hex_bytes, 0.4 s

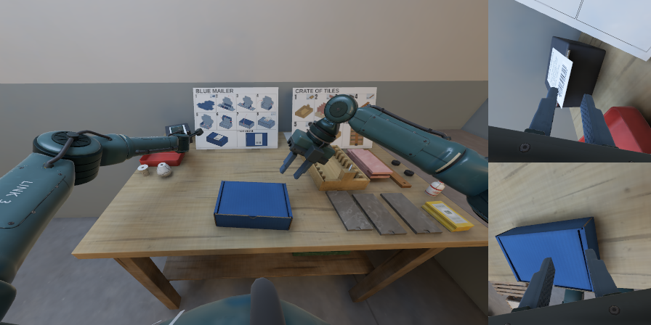R 140 320 376, -41 91 0, 91 41 -5, 40. L -305 368 687, -37 35 86, 13 94 -32, 30. Base. Head 6 37. Camera 454, 0 60 80, 100 0 0

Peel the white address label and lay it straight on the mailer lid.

800800800800800800A3E7E77D087B81B7E97ECC37800800800800800
